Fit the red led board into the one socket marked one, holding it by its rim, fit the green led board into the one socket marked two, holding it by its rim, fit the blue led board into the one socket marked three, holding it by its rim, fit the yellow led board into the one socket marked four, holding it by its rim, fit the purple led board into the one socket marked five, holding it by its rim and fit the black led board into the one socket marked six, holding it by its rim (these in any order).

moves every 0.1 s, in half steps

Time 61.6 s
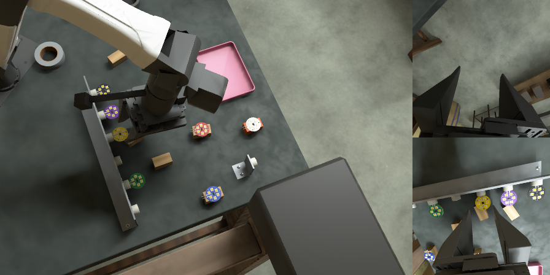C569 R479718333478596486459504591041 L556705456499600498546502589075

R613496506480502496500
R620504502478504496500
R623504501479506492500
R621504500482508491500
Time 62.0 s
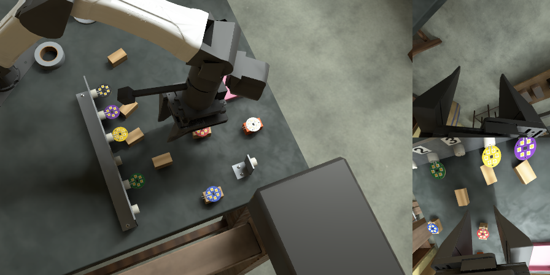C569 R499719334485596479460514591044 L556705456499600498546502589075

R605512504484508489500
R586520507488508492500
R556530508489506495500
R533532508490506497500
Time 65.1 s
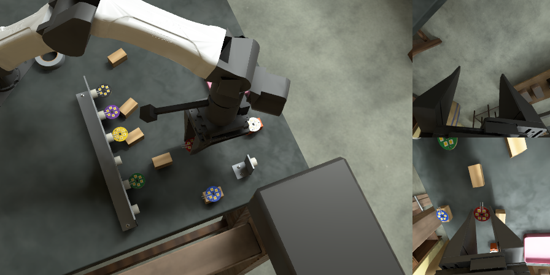C569 R507721324492597477463519591028 L556705456499600498546502589075

R457486383495474488500
R463488391495470488500
R461484393495468488500
R462486403495470488500
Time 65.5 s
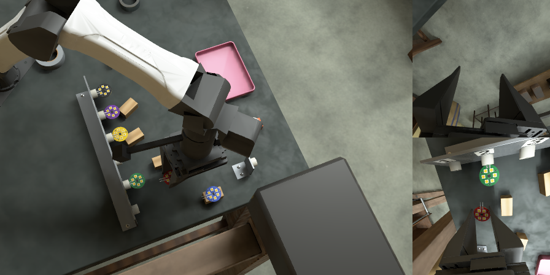C569 R497722308494597476456519588028 L556705456499600498546502589075

R469492422495474490500
R480496446497478491500
R493496467497480489500
R499496483498484491500
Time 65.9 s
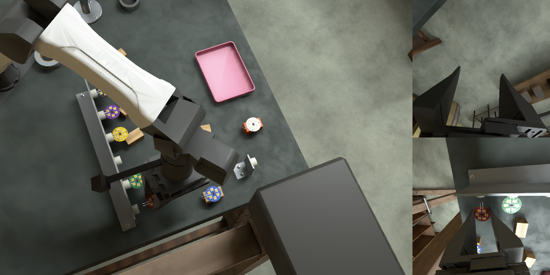C569 R491723298495597475449520584028 L556705456499600498546502589075

R499500496499492498500
R500498500500496500500
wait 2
R488478499495500503500
R478464496492502506500
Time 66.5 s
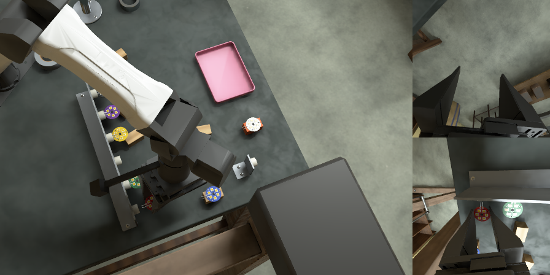C569 R490724298496597475446519582028 L556705456499600498546502589075

R484476497494502505500
R492492500497502503500
R499498502
R499498502500500500500
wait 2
R495494496496508501500
R491492495491512502500
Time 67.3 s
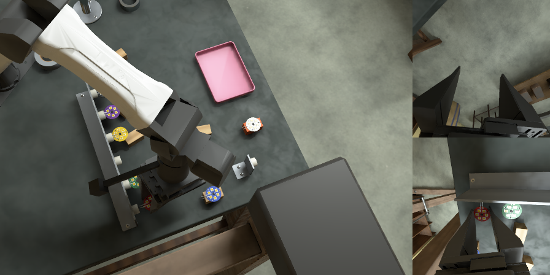C569 R490724298494596474446519582028 L556705456499600498546502589075

R493492496494510500500
R496494499498504499500
hold
R498496501
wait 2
R492492491495500503500
R487486486488502507500
R486486483
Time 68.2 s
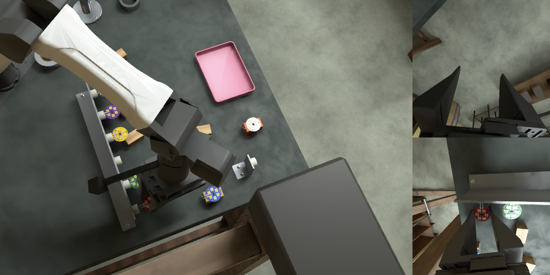C569 R489724298493596473448520583028 L556705456499600498546502589075

R486486485
R474488488492504512500
R459488490493504517500
R443480489494506519500
R428472491494508521500
R426470491494508521500
R426470491
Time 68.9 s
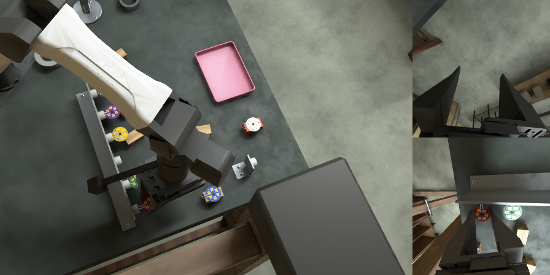C569 R488723297493596472448520583028 L556705456499600498546502589075

hold
R428472491
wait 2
R465484498499504512500
R497492503500500500500
R510486503503496490500
R514478502503492482500
R509486505504494487500
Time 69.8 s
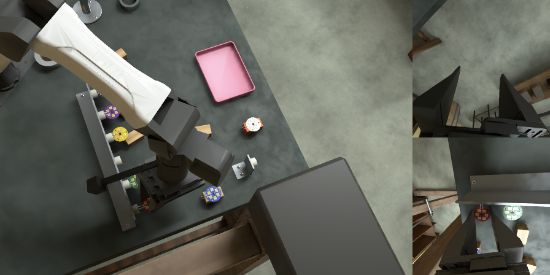C569 R489723297495596472448521583028 L556705456499600498546502589075

R500496508503496497500
R496500505502498501500
hold
hold
R502514499500500500500
R505522497
R503514497
R500504500
R498502501
hold
hold
R498500501500498500500
hold
hold
R498500501500500500500
hold
hold
R498500501500498500500
R498498499499496502500
hold
R498500501500498500500
R498500501500500500500
hold
hold
R498500499499496502500
hold
hold
R496500499500498500500
R496500499500500500500
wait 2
R498498499499496502500
R498498499499494502500
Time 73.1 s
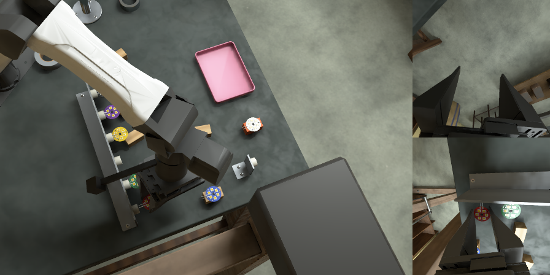C569 R489723298496596473447521582028 L556705456499600498546502589075

R498498499499496502500
R498498499500498500500
R498498501500500500500
hold
hold
R498500501500502500500
R495500503500504500500
R495500503500502500500
R497500503500500500500
hold
hold
R495500503500502500500
R495500503500504500500
R498500501
R498500501500500500500
hold
hold
R498500499500498500500
R501500498499496502500
hold
R500500500500500500500
hold
hold
R500500500500498500500
R500500500499496502500
hold
R498500499500500500500
hold
hold
R500500500500498500500
R500500500499496502500
hold
R498500499500500500500
R498500499
hold
hold
R500500500500496500500
R501498498499496502500
hold
R498498499500500500500
hold
hold
R498500501500502500500
R497500503500504500500
R498500501500502500500
R498500501500500500500
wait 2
R495518503502496507500
R493530502505492510500
R495520503502494507500
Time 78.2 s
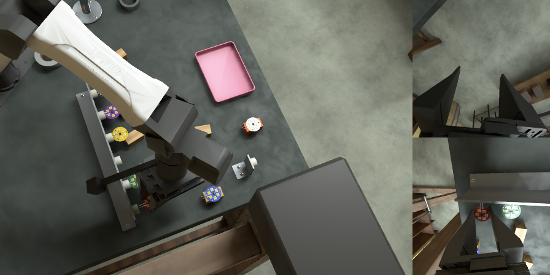C569 R489723298496596473446521582028 L556705456499600498546502589075

R496504501501498502500
R498500501500500500500
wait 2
R493520502503498505500
R491532503505496510500
R493520502502498507500
R494506500501500502500
R496500501500500500500
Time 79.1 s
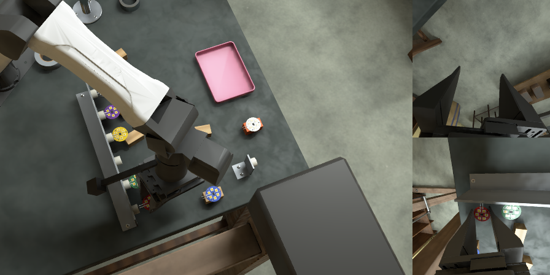C569 R489723298496596473446520582028 L556705456499600498546502589075

hold
R496500501
hold
R494500500
R490494493493500504500
R486488485488502507500
R486488483
R484490485488502507500
R472490488490502512500
R457492489493504517500
R438486490494506521500
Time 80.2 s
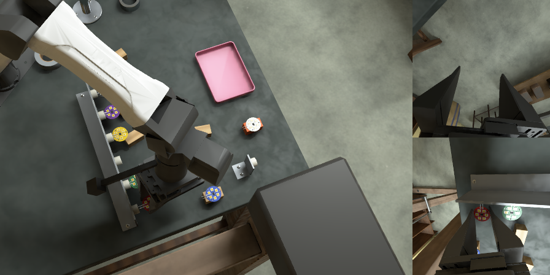C569 R489723298495596472446521581028 L556705456499600498546502589075

R422480488495508524500
R422478489
R424478490
R426478491496508522500
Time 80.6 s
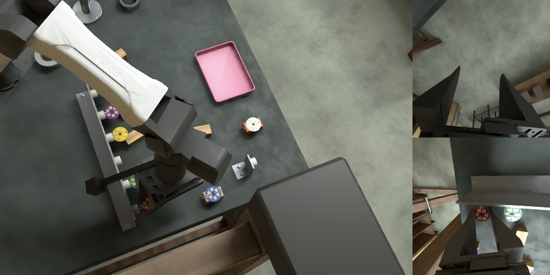C569 R488723297495596471446521581028 L556705456499600498546502589075

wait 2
R404476486497512532500
R380472483496514541500
R358468481498516549500
R339462480498518556500
R339462480498518558500
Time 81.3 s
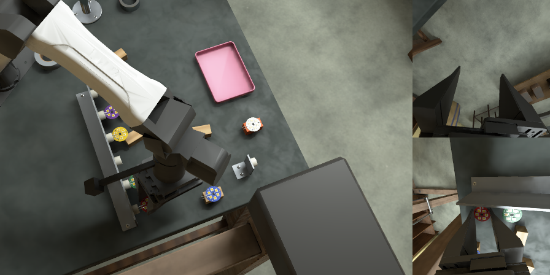C569 R487723297494596471447521582028 L556705456499600498546502589075

R347464482498518556500
R379472485498514543500
R412482489499510533500
R442488493500506521500
R473494498502502509500
R504498501503498497500
R527500506503496488500
R520500504505496491500
R506500502503498497500
R502500501
R500500500502500499500
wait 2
R502500501504498499513
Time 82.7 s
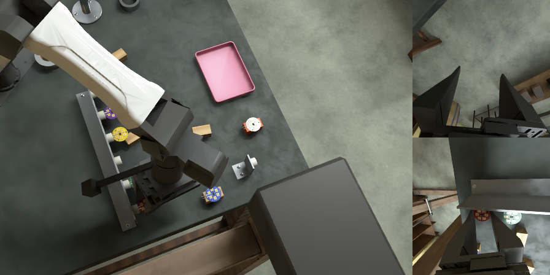C569 R487723297495596472447521582028 L556705456499600498546502589075

hold
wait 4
R497472503502500499500
R494452507
R499458518505500504500
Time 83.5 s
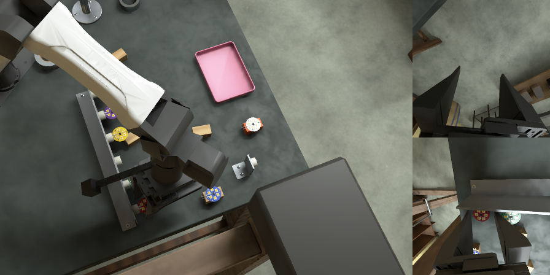C569 R486723297494596473447520582041 L556705456499600498546502589075

R515470527508500507500
R544476536509500505500
R569486541508500502503
R585506550510500503500
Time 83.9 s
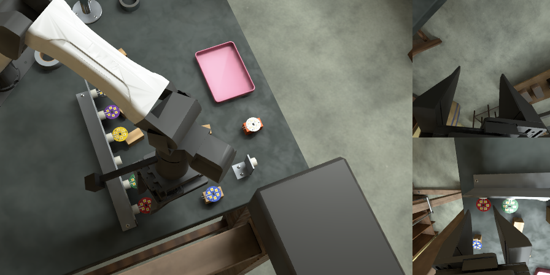C569 R491717299495596473446520582044 L556705456499600498546502589075

R588522555
R589524551513502506500
R593520546511504505500
R585522536508504500500
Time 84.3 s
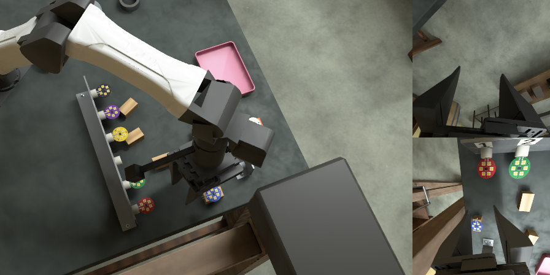C569 R507718304497597474445520581044 L556705456499600498546502589075

R571528529506504500500
R538526528506504500500
R514520525506506500500
R499512512504504501500
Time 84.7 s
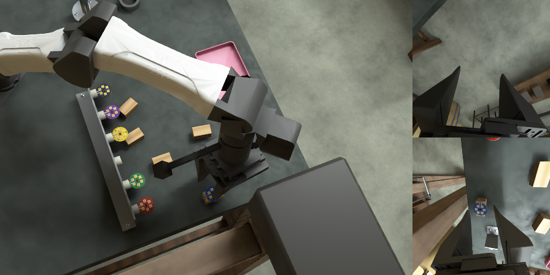C569 R517720306501597474446522581044 L556705456499600498546502589075

R494506500501502502500
R495506496
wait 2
R508518488496500499500
R519530477495500496500
R518548474494500498500
R516562475
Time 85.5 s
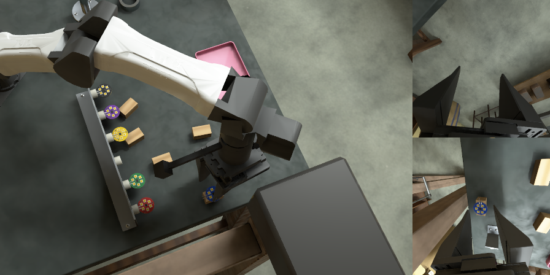C569 R518720305502596473447524582044 L556705456499600498546502589075

R514550475495502496500
R509528476493504494500
R504518487497502497500
R501512496500500500500
